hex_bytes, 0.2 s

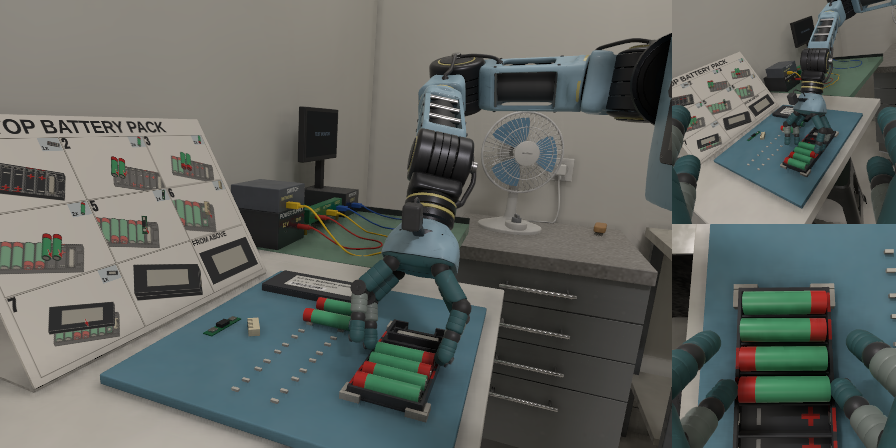R 82 227 453, -21 84 -51, -93 0 38, 77, tips 19 -47 131, 19 47 131, -19 40 132, -19 -40 132. L 171 -13 149, -29 7 95, 93 26 26, 112, tips 19 66 131, 19 -66 131, -19 -66 131, -19 66 131. Base. Camera 276, 1 22 98, 100 -4 0

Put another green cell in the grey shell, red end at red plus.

84485A75A8008008004008007DD80080083180280085C7FA8007B0803800800800800800800000800800800800800800800800800800800800800800800
